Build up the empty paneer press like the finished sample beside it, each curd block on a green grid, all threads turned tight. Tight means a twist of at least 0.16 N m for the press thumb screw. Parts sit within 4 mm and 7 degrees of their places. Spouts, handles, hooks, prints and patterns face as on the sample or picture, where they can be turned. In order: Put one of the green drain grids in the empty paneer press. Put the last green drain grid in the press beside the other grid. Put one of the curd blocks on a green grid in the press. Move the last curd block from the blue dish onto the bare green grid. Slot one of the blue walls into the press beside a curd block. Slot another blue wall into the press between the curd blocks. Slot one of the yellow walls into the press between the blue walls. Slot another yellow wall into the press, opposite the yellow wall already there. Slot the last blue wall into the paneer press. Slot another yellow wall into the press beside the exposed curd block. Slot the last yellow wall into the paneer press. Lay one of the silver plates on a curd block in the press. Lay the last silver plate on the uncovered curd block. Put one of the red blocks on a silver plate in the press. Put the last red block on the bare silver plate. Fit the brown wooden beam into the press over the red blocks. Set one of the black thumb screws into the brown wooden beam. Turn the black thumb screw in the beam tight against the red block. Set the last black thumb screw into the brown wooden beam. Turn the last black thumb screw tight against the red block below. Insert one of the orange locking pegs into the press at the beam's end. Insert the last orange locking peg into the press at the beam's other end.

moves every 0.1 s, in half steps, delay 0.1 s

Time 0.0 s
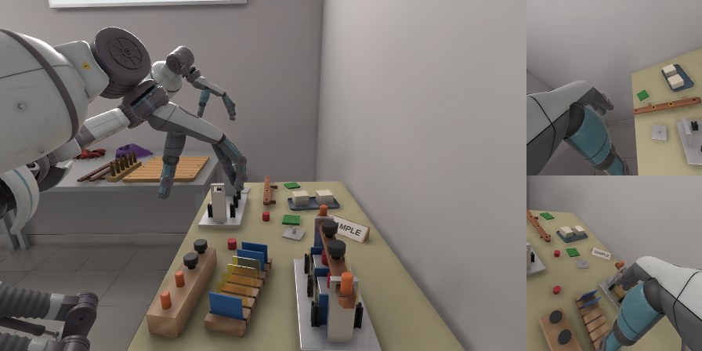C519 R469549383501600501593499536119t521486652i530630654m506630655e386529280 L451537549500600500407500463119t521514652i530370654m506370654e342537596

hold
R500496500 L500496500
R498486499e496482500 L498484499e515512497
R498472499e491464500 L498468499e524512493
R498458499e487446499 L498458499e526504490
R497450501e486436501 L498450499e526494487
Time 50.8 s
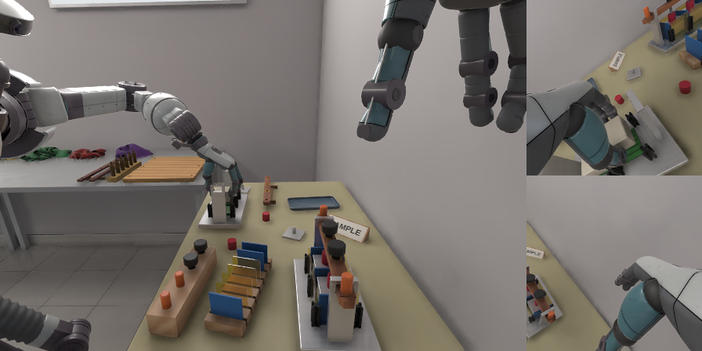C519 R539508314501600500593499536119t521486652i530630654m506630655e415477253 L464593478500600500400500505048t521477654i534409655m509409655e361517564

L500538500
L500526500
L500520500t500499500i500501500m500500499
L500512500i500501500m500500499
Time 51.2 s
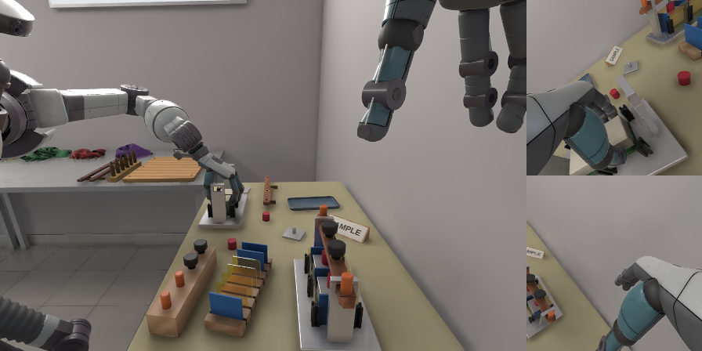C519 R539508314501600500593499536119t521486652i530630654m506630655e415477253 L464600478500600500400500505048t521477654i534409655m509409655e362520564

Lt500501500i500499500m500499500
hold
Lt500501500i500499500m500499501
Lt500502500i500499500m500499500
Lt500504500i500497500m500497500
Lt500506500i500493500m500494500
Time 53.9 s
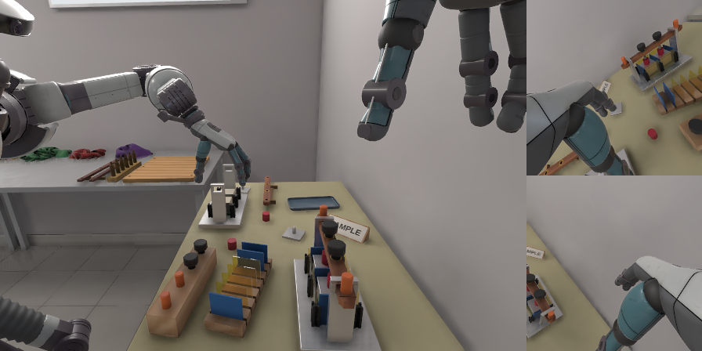C519 R539507314501600500593499536119t521486652i530630654m506630655e415476253 L469567441500600498401500512111t521508653i534377655m509377654e390500548

L516520385496506500500e586510424
L516518385497508498500e581512424
L516518385497508498500e579512416
L513518386497506501500e575514414
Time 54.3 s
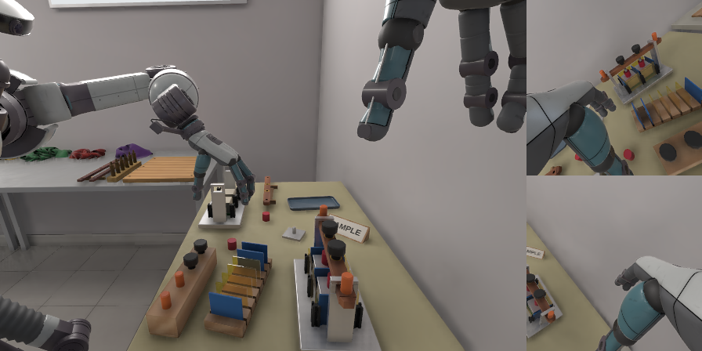C519 R539508314501600500593499536119t521486652i530630654m506630655e416477253 L473572415499600496401500517111t521508653i534377655m509377654e412502529

L516514385498506499500e571514409
L515522387498506499500e566520411
L516518385497506498500e560514405
L516518385496506500500e553514408
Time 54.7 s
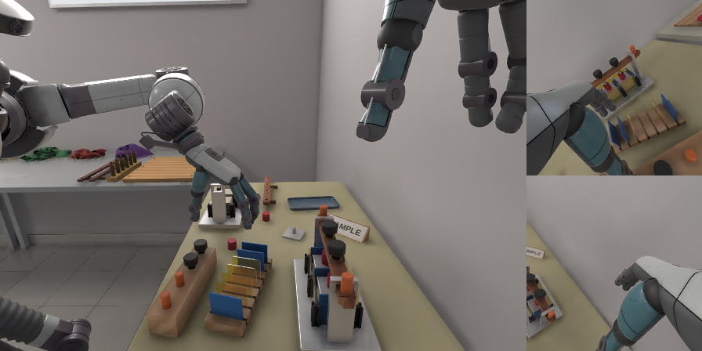C519 R539508314501600500593499536119t521486652i530630654m506630655e415477253 L476575392499600495402500521111t521508653i534377655m509377654e426505510

L516516385496508500500e549518404
L513522390497506501500e545524403
L513520402498506499500e535520416
L511528419e527524430
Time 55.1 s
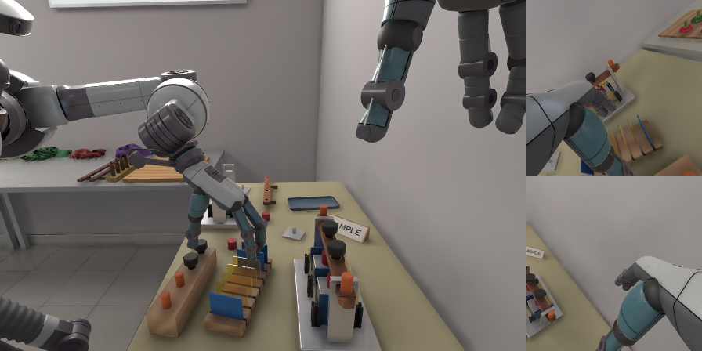C519 R539508314501600500593499536119t521486652i530630654m506630655e415476253 L480579369498600494403499525111t521508653i534377655m509377654e435508491

L507532451498502499500e516528459
L503530479e507522483
L501518498
hold
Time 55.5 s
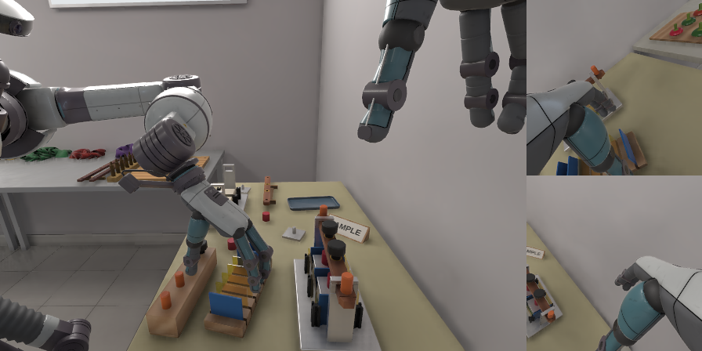C519 R539508313501600500593499536119t521486652i530630654m506630655e415477253 L481585360498600493404500527111t521508653i534377655m509377654e438512484

hold
hold
hold
Li499500500m500501500
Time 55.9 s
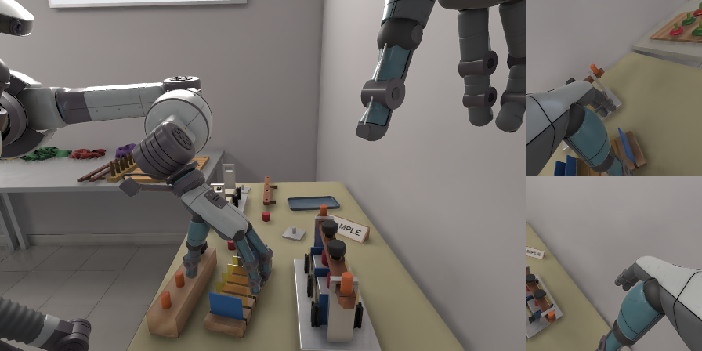C519 R539508314501600500593499536119t521486652i530630654m506630655e415477253 L481585360498600493404500527111t521508653i534377655m509377654e437512485

Lt500501500i496498500m499518498
L500500500t501503499i492496499m498550480
Lt501505499i492495499m499562453
Lt500505499i492496499m501544446
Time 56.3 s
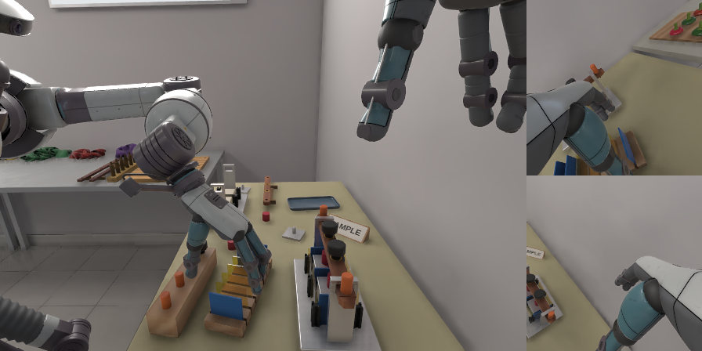C519 R539508314501600500593499536119t521486652i530630654m506630655e415477253 L481585360498600493404500527095t521510653i528373654m507415643e437512484

Lm501518467
Lt500501500m501504489
Lm500501493
hold
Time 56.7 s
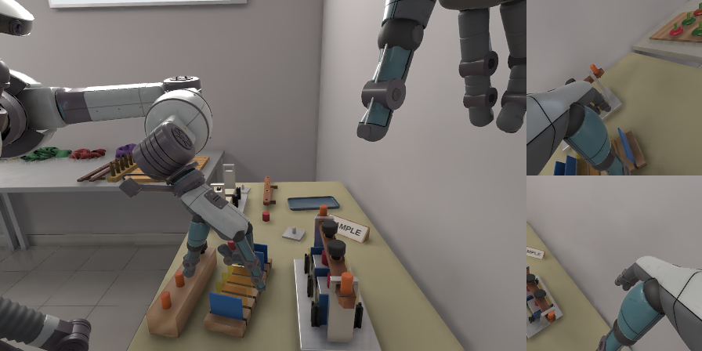C519 R539508314501600500593499536119t521486652i530630654m506630655e415477253 L481585360498600493404500527086t521514652i522371653m508446599e437512484

hold
hold
hold
L500506500t500497501i499508502
L500512500t500493502i500512502
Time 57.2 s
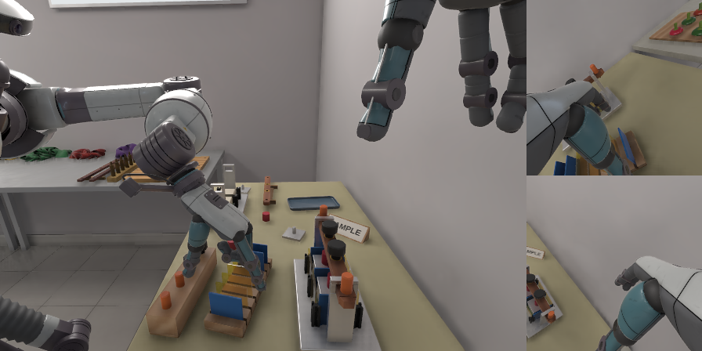C519 R539508314501600500593499536119t521486652i530630654m506630655e415477253 L481585360498600493404500527085t522514652i522371653m508446593e437512484

L500516500t500490501i500513501
L500514500t500490500i500511500
L500516500t500490500i500505500
L500518500t500490500i500505500
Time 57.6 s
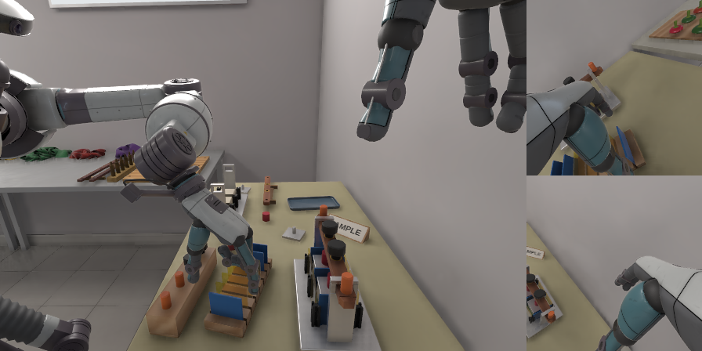C519 R539508314501600500593499536119t521486652i530630654m506630655e415477253 L481588360498600493404500527065t522502653i522387654m508446593e438515484

L501522498t500498500i500504500
L501526498t500494500i500510500m500500498
L500528500t500499500i500501500m501500500e501512498
L500528500t500496500i500501500m500500501
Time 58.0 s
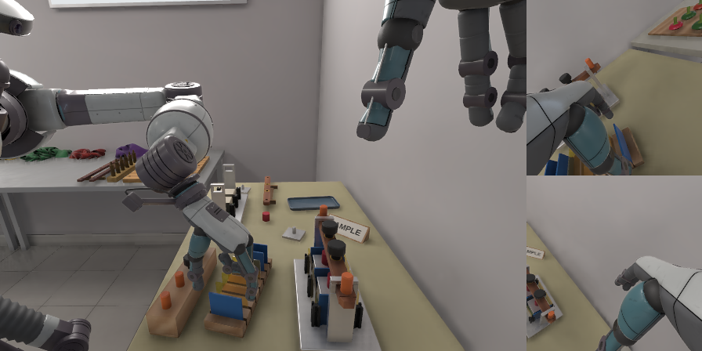C519 R539508314501600500593499536119t521486652i530630654m506630655e415477253 L481593360498600493404500527054t522495653i522395655m508446592e438518484

L500518500t500496500i500502500m500500501
L500510500i500505500
L500504500t500496500i500505500
Lt500496500i500505500
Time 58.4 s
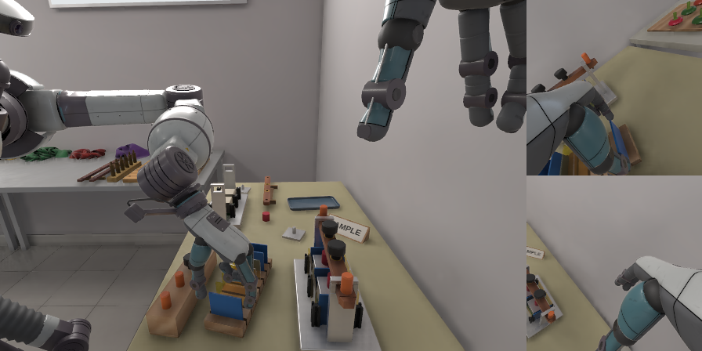C519 R539508314501600500593499536119t521486652i530630654m506630655e415477253 L481596360498600493404500527050t522491653i522397655m508446593e438519484

L500502500t500496500i500505500
Lt500496500i500505500
Lt500496500i500505500
Lt500496500m500500499
Lt500489499i501511499m500500496
